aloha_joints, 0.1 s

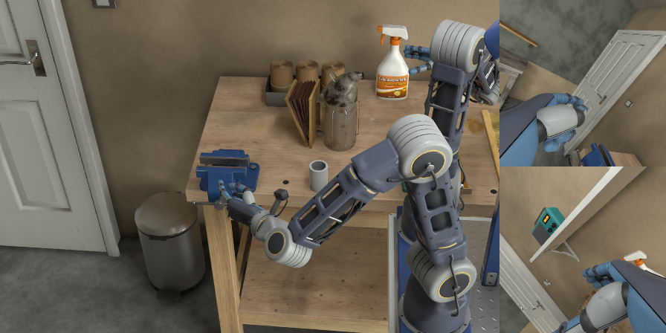R joints 92 3 -28 140 95 92 -57, 262 -466 1264, 100 8 0, 8 -99 8, 81, tips 13 -10 103, 18 89 104, 3 90 105, -11 90 102. L joints 27 7 8 128 100 71 -47, 631 63 1259, 4 -100 -9, -100 -5 5, 0, tips 28 -68 80, 24 -93 102, 4 -33 58, -8 -31 52. Torso joints 578. Camera 385 1241 2328, 15 -75 -64, -99 -14 -6
[0.464, 0.131, 0.134, 2.228, 1.745, 1.234, -0.816, 0.00, 0.028, -0.068, 0.080, 0.024, -0.093, 0.102, 0.004, -0.033, 0.058, -0.008, -0.031, 0.052, 1.600, 0.059, -0.492, 2.446, 1.651, 1.610, -0.987, 1.00, 0.013, -0.010, 0.103, 0.018, 0.089, 0.104, 0.003, 0.090, 0.105, -0.011, 0.090, 0.102, 0.578]

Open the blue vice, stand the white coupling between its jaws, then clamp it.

[0.460, 0.141, 0.137, 2.229, 1.749, 1.232, -0.827, 0.00, 0.028, -0.066, 0.080, 0.024, -0.093, 0.102, 0.004, -0.034, 0.054, -0.008, -0.032, 0.049, 1.600, 0.059, -0.492, 2.446, 1.652, 1.610, -0.986, 1.00, 0.013, -0.010, 0.103, 0.018, 0.089, 0.104, 0.003, 0.090, 0.105, -0.011, 0.090, 0.102, 0.578]
